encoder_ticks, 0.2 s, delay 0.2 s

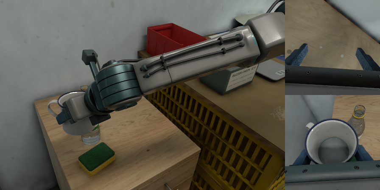R joints 15 33 56 -12 -56 -97, 545 -731 213, 19 -69 -70, -98 -18 -10, 81. L joints 31 0 91 0 -96 -151, 713 238 437, 45 0 -89, 44 -87 22, 110. Torso joints 892. Camera 658 -303 569, -47 -67 -58, -83 55 5
2218,2428,2680,1909,1415,948,81,2402,2047,3085,2047,961,335,110,892

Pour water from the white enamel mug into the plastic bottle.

2033,2426,2836,1836,1411,988,71,2403,2046,3083,2046,962,335,110,892
